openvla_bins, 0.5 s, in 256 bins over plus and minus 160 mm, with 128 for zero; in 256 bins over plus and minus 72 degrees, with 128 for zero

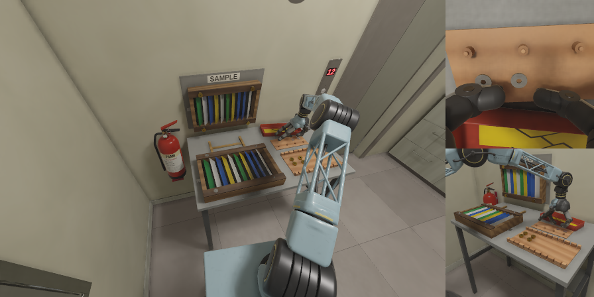R 515 -88 1182, 0 71 71, -99 11 -11, 30, tips 0 -28 158, 30 125 156, 0 25 160, -30 125 157. Base. Camera 796, 0 -71 -70

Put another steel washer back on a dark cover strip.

128 137 136 128 128 128 51 128 128 128 128 128 128 128 128 128 128 128 128 128 128 128
